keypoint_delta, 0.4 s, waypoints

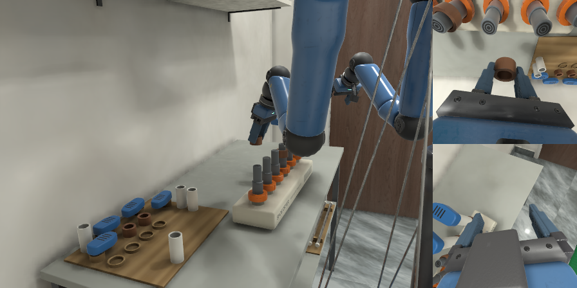R 476 229 1398, -14 71 69, 98 0 19, 94. L 126 303 1165, -30 93 22, -60 0 -80, 41. Base. Camera 542, -1 27 96, 100 5 0

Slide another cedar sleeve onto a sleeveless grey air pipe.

R500500500 L566515501507500508495499492 B500500500
